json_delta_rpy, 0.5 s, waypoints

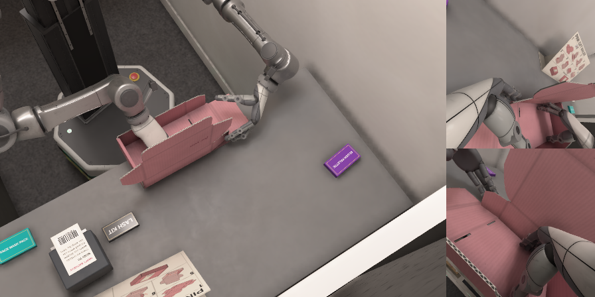R 488 -129 869, -2 0 -100, 99 -10 -2, 100, tips 9 -7 134, 25 109 135, 6 108 135, -11 110 131. L 576 52 937, -58 -79 -21, -74 39 55, 104, tips 9 10 133, 25 -111 135, 7 -113 136, -12 -114 131. Base. Camera 951 -451 2170, -23 32 -92, 73 68 5

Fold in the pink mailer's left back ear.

{"right": {"position": {"x": -3.1, "y": -1.7, "z": -7.1}, "rotation": {"roll": 0.2, "pitch": 2.0, "yaw": -0.5}, "grip": 0.92, "thumb": {"thumb_x": 0.4, "thumb_y": -0.4, "thumb_z": 0.2}, "index": {"index_x": -0.1, "index_y": -0.1, "index_z": 0.0}, "middle": {"middle_x": -1.4, "middle_y": -8.1, "middle_z": 2.2}, "ring": {"ring_x": 0.0, "ring_y": 0.2, "ring_z": 0.0}}, "left": {"position": {"x": -53.3, "y": -22.1, "z": 0.3}, "rotation": {"roll": -3.7, "pitch": -1.3, "yaw": 1.9}, "thumb": {"thumb_x": 0.4, "thumb_y": -0.5, "thumb_z": 0.4}, "index": {"index_x": 0.0, "index_y": -1.5, "index_z": 0.3}, "middle": {"middle_x": 0.0, "middle_y": -0.1, "middle_z": 0.0}, "ring": {"ring_x": -0.2, "ring_y": 0.8, "ring_z": 0.2}}, "base": {"forward": -0.1, "left": -0.1, "turn_left": 0.0}}
